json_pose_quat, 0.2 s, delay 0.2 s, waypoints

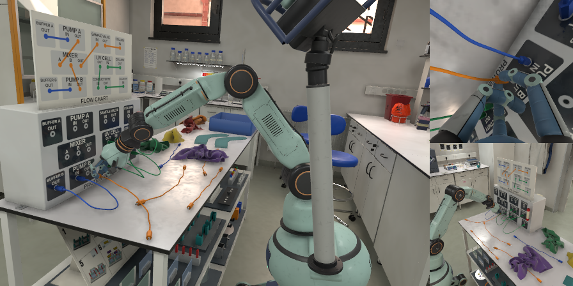R 646 153 64, 64 3 -76, 76 3 64, 19, tips 0 29 102, 11 -3 141, -12 -1 142. Base. Camera 10 928 455, 27 -93 -25, -95 -29 8
{"arm": {"position": [0.646, 0.153, 0.064], "rotation": [0.238, 0.650, 0.678, 0.248], "gripper": 0.019, "thumb": [0.000, 0.029, 0.102], "index": [0.011, -0.003, 0.141], "middle": [-0.012, -0.001, 0.142]}, "base": [0.000, 0.000, 0.000]}

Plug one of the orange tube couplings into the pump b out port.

{"arm": {"position": [0.651, 0.152, 0.062], "rotation": [0.238, 0.651, 0.676, 0.250], "gripper": 0.015, "index": [-0.008, -0.006, 0.129], "middle": [0.007, -0.004, 0.131]}}
